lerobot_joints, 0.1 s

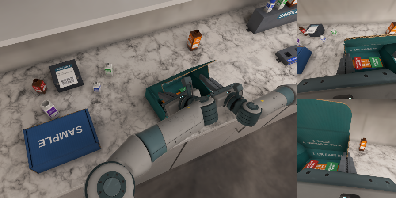R joints 68 45 -74 133 6 -95 82, 688 -222 124, 95 -12 -30, -13 -99 -4, 2. L joints 106 18 -99 110 55 -81 97, 702 -4 148, 73 -4 -68, -2 -100 4, 2. Torso joints 648. Base. Camera 385 333 872, 39 -33 -86, -57 -82 5
{"right_j1.pos": 68.0, "right_j2.pos": 44.7, "right_j3.pos": -73.7, "right_j4.pos": 132.6, "right_j5.pos": 5.7, "right_j6.pos": -94.7, "right_j7.pos": 82.4, "right_grip.pos": 2, "left_j1.pos": 105.9, "left_j2.pos": 18.0, "left_j3.pos": -99.4, "left_j4.pos": 109.8, "left_j5.pos": 54.8, "left_j6.pos": -81.1, "left_j7.pos": 97.2, "left_grip.pos": 1, "t1.pos": 647.7, "forward.pos": 0.0, "left.pos": 0.0, "turn_left.pos": 0.0}

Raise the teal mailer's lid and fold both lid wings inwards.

{"right_j1.pos": 63.6, "right_j2.pos": 45.0, "right_j3.pos": -77.1, "right_j4.pos": 133.3, "right_j5.pos": -7.9, "right_j6.pos": -93.4, "right_j7.pos": 85.3, "right_grip.pos": 0, "left_j1.pos": 104.0, "left_j2.pos": 17.9, "left_j3.pos": -102.7, "left_j4.pos": 115.8, "left_j5.pos": 43.4, "left_j6.pos": -84.5, "left_j7.pos": 105.0, "left_grip.pos": 0, "t1.pos": 647.8, "forward.pos": 0.1, "left.pos": 0.1, "turn_left.pos": 0.0}
